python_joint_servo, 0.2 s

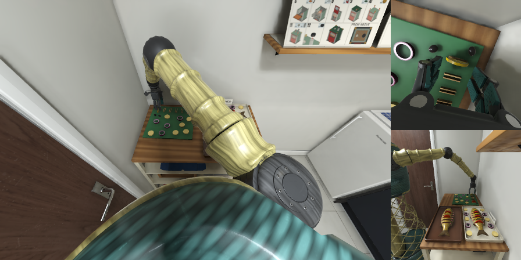R joints 105 6 -9 57 11 -48 -62, 953 -377 67, 1 0 -100, 72 -69 1, 68. Torso joints 827. Base. Head -40 51. Camera 109 -50 790, 49 -41 -77, -65 -76 0
arm.servo_j([1.827, 0.108, -0.164, 0.989, 0.185, -0.836, -1.081])
arm.gripper.move(0.068)
torso.move(0.827)
base.move(0.000, 0.000, 0.000)
head.move(-0.703, 0.881)

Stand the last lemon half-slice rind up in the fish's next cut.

arm.servo_j([1.812, 0.111, -0.163, 0.976, 0.185, -0.835, -1.080])
